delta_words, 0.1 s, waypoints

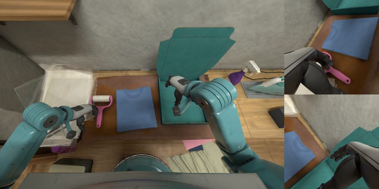R 133 444 207, 1 100 0, -28 1 96, 84, tips 15 -1 125, 21 97 126, 4 100 125. L -256 546 113, -8 96 -28, -40 -28 -87, 69, tips 15 -4 124, 21 -88 126, 4 -88 125. Base. Head 0 65. Camera 726, 0 91 42, 100 0 0

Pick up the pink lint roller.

R right 20 down 20 away 20 ccw 8 close 5t500501500i500499500m500498500 L down 10 away 20 tipaway 3 cw 13 tipright 2 close 18t500492500i500507500m500508500 B500500500 E501500
